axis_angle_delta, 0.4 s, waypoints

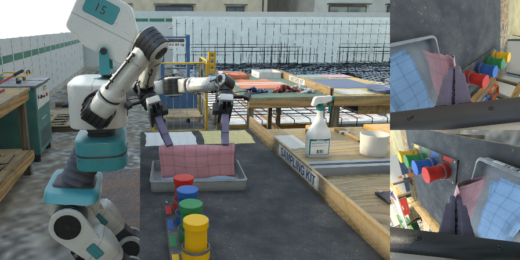R 287 -265 161, 29 -69 -67, 6 71 -70, 2. L 482 -282 161, -13 -69 -71, -6 -71 70, 2. Base. Camera 180 -1650 558, 14 96 -24, 99 -14 0

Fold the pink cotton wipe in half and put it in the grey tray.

right position: 0.0 -1.0 -0.9; rotation: -0.94 0.31 -0.14 1.8; gripper: 0.0
left position: 0.0 -0.8 -0.8; rotation: -1.00 0.00 0.00 1.7; gripper: 0.0
base: 0.0 0.0 0.0
